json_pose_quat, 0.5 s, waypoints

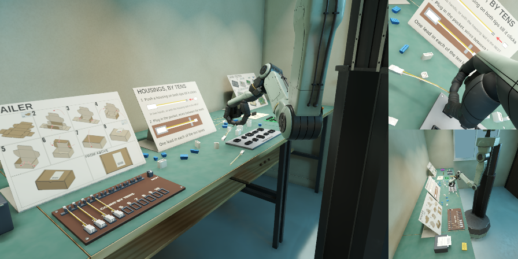R 163 -433 877, 3 -5 -100, 77 -63 6, 0, tips 23 49 128, 27 63 130, 8 54 77, -13 51 68. Base. Camera 427 632 1157, -7 -96 -26, -100 8 -2
{"arm": {"position": [0.163, -0.433, 0.877], "rotation": [0.029, 0.903, 0.429, 0.004], "gripper": 0.000, "thumb": [0.023, 0.049, 0.128], "index": [0.027, 0.063, 0.130], "middle": [0.008, 0.054, 0.077], "ring": [-0.013, 0.051, 0.068]}, "base": [0.000, 0.000, 0.000]}

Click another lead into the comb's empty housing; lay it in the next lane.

{"arm": {"position": [0.278, -0.342, 0.877], "rotation": [0.031, 0.773, 0.633, 0.023], "thumb": [0.024, 0.060, 0.122], "index": [0.027, 0.053, 0.124], "middle": [0.008, 0.054, 0.075]}}
